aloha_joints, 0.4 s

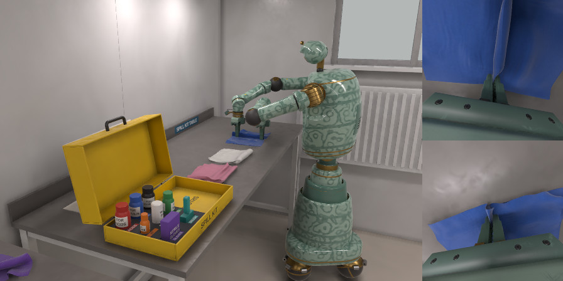R joints 100 -12 -119 49 -92 81 -146, 552 61 15, 0 0 -100, -1 -100 0, 4. L joints 76 23 -85 113 107 -116 127, 394 51 15, 1 0 -100, 1 -100 0, 3. Torso joints 289. Base. Camera -260 2138 667, 41 -86 -30, -90 -43 -1
[1.325, 0.403, -1.477, 1.964, 1.863, -2.022, 2.210, 0.03, 1.749, -0.211, -2.085, 0.847, -1.605, 1.421, -2.555, 0.04, 0.289, 0.000, 0.000, 0.000]

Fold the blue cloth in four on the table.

[1.432, 0.408, -1.475, 1.992, 1.993, -2.040, 2.264, 0.01, 1.827, -0.186, -2.063, 0.908, -1.590, 1.466, -2.569, 0.00, 0.289, 0.000, 0.000, 0.000]
